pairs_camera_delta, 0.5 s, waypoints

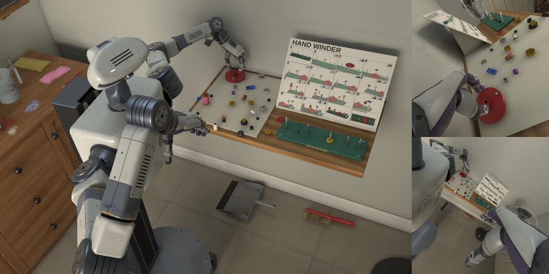R -61 19 1032, 8 71 70, 53 -63 57, 96, tips 15 -12 123, 21 106 124, 4 106 125, -13 107 122, -28 104 102. L 139 -326 1915, 9 72 69, -89 -25 38, 34, tips 15 -22 124, 23 -71 126, 6 -71 125, -10 -40 66, -21 -39 59. Base. Camera 1186, -9 -71 -70

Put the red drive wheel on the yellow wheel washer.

R: position x=+0 y=+0 z=+0 | L: position x=-2 y=-1 z=+12 rotation rx=+0.5 ry=+0.2 rz=+0.3 thumb thumb_x=+0 thumb_y=+0 thumb_z=+0 index index_x=+0 index_y=+0 index_z=+0 ring ring_x=+0 ring_y=+1 ring_z=-1 little little_x=+0 little_y=+0 little_z=+0 | base forward=-1 left=+0 turn_left=+0.0
